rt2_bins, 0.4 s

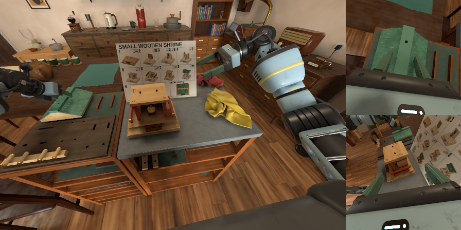R 657 -217 1027, 14 88 -45, 99 -16 -1, 110. L 770 446 889, 64 2 -77, 2 -100 0, 57. Base. Head -10 46. Camera 218 -14 1233, 68 -12 -72, -17 -98 0

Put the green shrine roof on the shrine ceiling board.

0 128 128 128 128 128 128 0 128 128 127 126 128 128 216 128 128 128 128 128
